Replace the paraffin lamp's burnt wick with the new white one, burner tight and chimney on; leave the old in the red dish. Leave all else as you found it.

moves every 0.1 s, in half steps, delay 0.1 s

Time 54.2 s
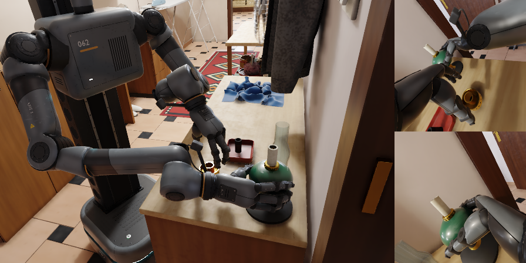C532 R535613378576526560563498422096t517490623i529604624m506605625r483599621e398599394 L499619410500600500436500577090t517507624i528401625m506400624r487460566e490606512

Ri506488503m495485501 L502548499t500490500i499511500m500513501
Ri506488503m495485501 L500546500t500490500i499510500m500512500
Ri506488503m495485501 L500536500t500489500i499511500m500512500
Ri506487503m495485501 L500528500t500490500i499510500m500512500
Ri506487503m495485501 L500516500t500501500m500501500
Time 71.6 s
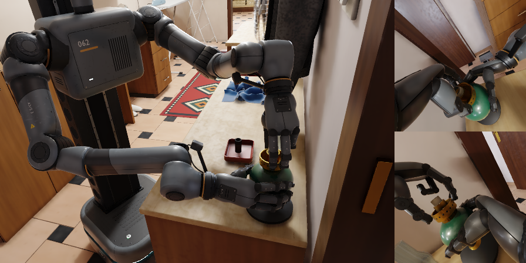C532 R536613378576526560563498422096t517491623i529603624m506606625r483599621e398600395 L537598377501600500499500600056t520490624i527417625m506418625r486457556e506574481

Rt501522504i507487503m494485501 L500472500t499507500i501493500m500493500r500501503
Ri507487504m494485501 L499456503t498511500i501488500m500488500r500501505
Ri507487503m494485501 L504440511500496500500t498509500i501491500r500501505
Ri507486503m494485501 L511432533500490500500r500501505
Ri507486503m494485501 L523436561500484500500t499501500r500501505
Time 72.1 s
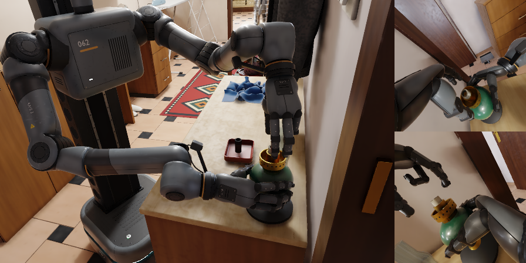C532 R535613378576526560563497422096t517491623i529604624m506606625r483599621e398599395 L537587379501600500498500600079t518501624i528405625m506406625r487458561e507571480

Ri507487503m494485501 L531452588501478502500r500501504
Ri507487503m494485501 L538474605501472502500t499499500r500501503
Ri507487503m494485501 L541498610501472502500
Ri507487503m494485501 L540520608501472502500
Ri507487503m494485501 L536544597503474501500
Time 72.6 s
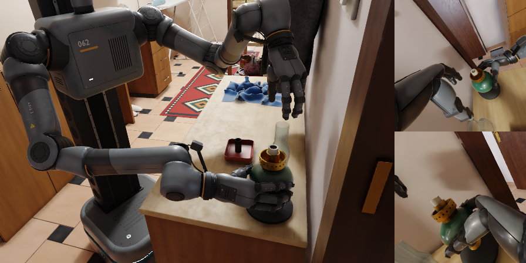C532 R535613378576526560563497422096t517491623i529603624m506606625r483599621e398599395 L546579403500600499476501597079t517501624i528405625m506405625r487460567e513576496

Ri507487503m494485501 L528558574503480501500
R500500500i507487503m494485501 L515560542503488501500
Ri507487503m494485501 L505548518
Ri507487503m494485501 L502526503
Ri507487503m494485501 L500508500500500500500
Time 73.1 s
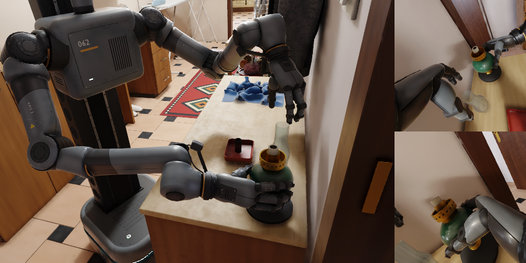C532 R535613378576526560563497422096t517491623i529603624m506606625r483599621e398599394 L551592417500600500464500593079t517501624i528405625m506405625r487460567e511586511

Ri507487503m494485501
Ri507487503m494485501
Ri507487503m494485501 L500506500t500497500i500503500m500504500
Ri507487503m494485501 L501526497t500491500i499509500m500510500
Ri507487503m494485501 L503544496t500490500i499511500m500512500
Ri507487503m494485501 L502548499t500490500i499511500m500512500
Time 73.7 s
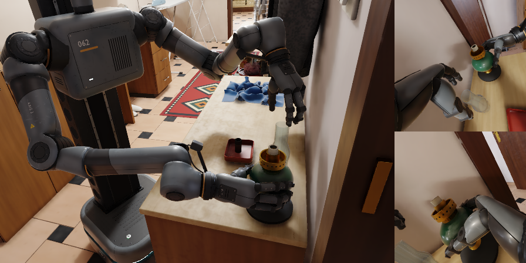C532 R535613378576526560563497422096t517491623i529603624m506606625r483599621e398599395 L551594417500600500463500593071t517497624i528409625m506410625r487460567e510587511

Ri507487503m494485501 L500542500t500490500i499511500m500512500
Ri507487503m494485501 L500532500t500491500i499511500m500512500
Ri507487503m494485501 L500522500t500491500i499512500m500512500
Ri507487503m494485501 L500510500t500491500i499513500m500512500
Ri507487503m494485501 Lt500490500i499507500m500506500
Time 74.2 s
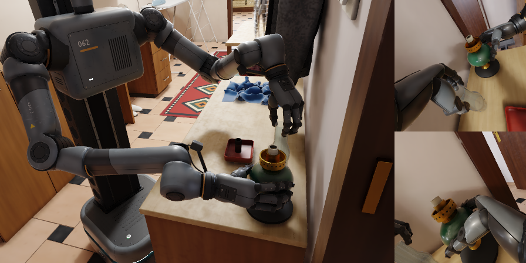C532 R535613378576526560563497422096t517491623i529603624m506606625r483599621e398599395 L551604416500600500464500593037t517482624i526428625m506429625r487460567e507591513

Ri507487503m494485501 Lt500499499i500502499m500501499
Ri507487503m494485501 Lt501491498i500504498m500503498r500500498
Ri507487504m494485501 Lt501484496i499508497m500507496r500500497
Ri507487503m494485501 Lt502481496i499509498m500508497r500500497
Rt501521504i507486503m494485501 Lt502481496i499511498m500510497r500500497
Ri507486503m494485501 Lr500500497
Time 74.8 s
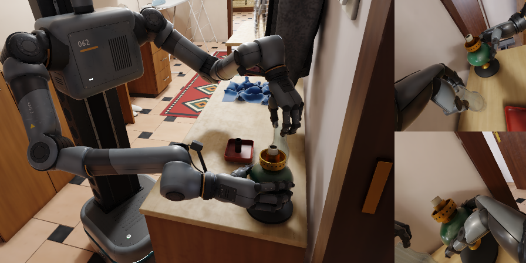C532 R535613378576526560563497422096t517491623i529604624m506606625r483599621e398599395 L551605416500600500464500593030t517479624i525432625m506433624r487460564e507591513

Ri507487503m494485501 L500490500r500500497
Ri507487503m494485501 L500470500r500500497
Ri507487503m494485501 L499442498500496500500
Ri507487503m494485501 L497414490500488500500m500509497r500499497
Ri507487503m494485501 L491394480500480500500
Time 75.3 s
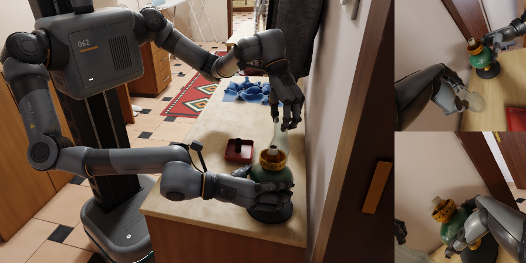C532 R535613378576526560563497422096t517490623i529603624m506606625r483599621e398599395 L551599416500600500462500593029t517479624i525433625m506434625r487460559e509589512

Ri507487503m494485501 L486388467500472500500
Ri507487503m494485501 L481390453500468500500r500499499
Ri507487503m494485501 L476394438500466500500
Ri507487503m494485501 L471402424500466500500
Ri507487503m494485501 L468412415500466500500
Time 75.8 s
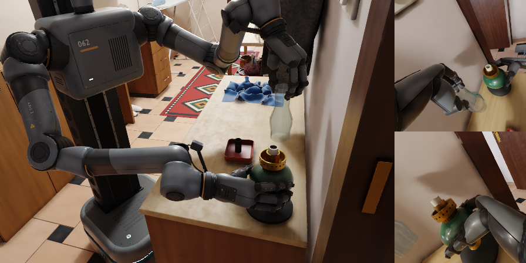C532 R535613378576526560563497422096t517490623i529603624m506606625r483599621e398599394 L548570406500600500440500580029t517479624i525433625m506434625r487458557e513575496

Ri507487503m494485501 L465426409500468500500
Ri507487503m494485501 L462440404500470500500
Ri507487503m494485501 L463464410499474498500
Ri507487503m494485501 L473498432499484498500
Ri507487503m494485501 L485524458
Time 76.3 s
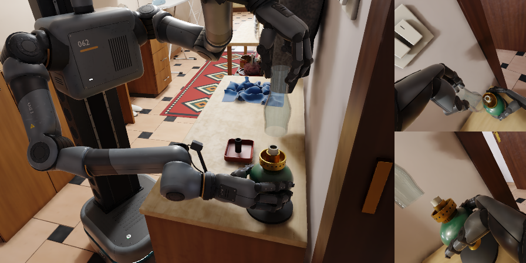C532 R535613378576526560563497422096t517490623i529603624m506606625r483599621e398599395 L538552382499600501420499560029t517479624i525433625m506434625r487458557e506554471

Ri507487503m494485501 L496538481
Ri507487503m494485501 L500540496
Ri507487503m494485501 L500536500
Ri507487503m494485501 L500528500
Ri507487503m494485501
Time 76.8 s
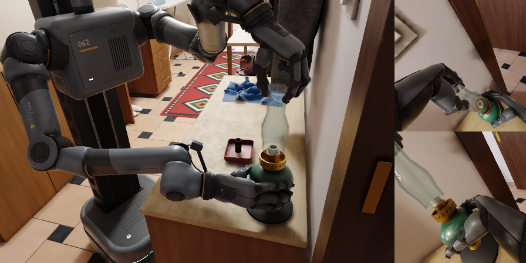C532 R535613378576526560563497422096t517490623i529603624m506606625r483599621e398599395 L537560377500600500418500558029t517479624i525433625m506434625r487458557e503557469

Ri507487503m494485501 L499504503
Ri507487503m494485501
Ri507487503m494485501
Ri507487503m494485501 L502500499
Ri507487503m494485501 L504504500
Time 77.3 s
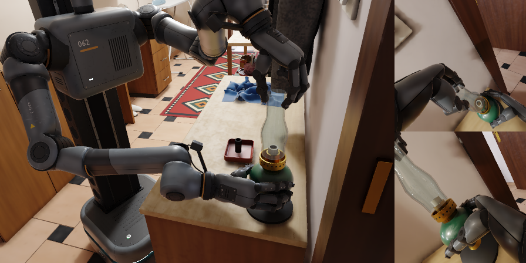C532 R535613378576526560563497422096t517490623i529603624m506606625r483599621e398599394 L536563377500600500418500558029t517479624i525433625m506434625r487458557e503559469

Ri507487503m494485501 L504506500
Ri507487503m494485501 L503508501
Ri507487503m494485501 L500510500
Ri507487503m494485501 L500510500
Ri507487503m494485501 L500512500
